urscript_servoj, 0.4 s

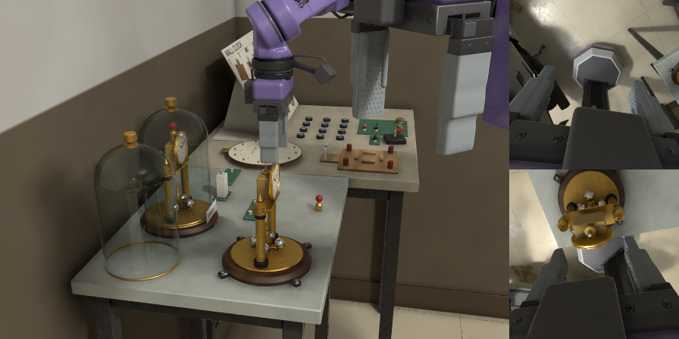R joints 123 82 54 123 -55 -103 111, 408 -338 222, 0 1 -100, -64 -77 -1, 72. L joints 142 19 46 82 -9 -99 70, 531 125 414, 0 0 -100, 0 -100 0, 94. Torso joints 821. Base. Camera 836 473 551, -40 -84 -37, -90 44 -2
servoj([2.1520, 1.4360, 0.9471, 2.1528, -0.9672, -1.7922, 1.9439]) # right
rq_move(60) # right
servoj([2.4740, 0.3378, 0.8070, 1.4248, -0.1533, -1.7320, 1.2152]) # left
rq_move(0) # left
set_torso([0.821])
set_base([0.000, 0.000, 0.0000])

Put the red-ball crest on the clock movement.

servoj([2.1871, 1.8234, 0.9601, 2.3049, -0.9954, -2.0347, 1.8985]) # right
rq_move(177) # right
servoj([2.4751, 0.3385, 0.8071, 1.4263, -0.1537, -1.7316, 1.2156]) # left
set_base([0.000, 0.000, -0.0002])
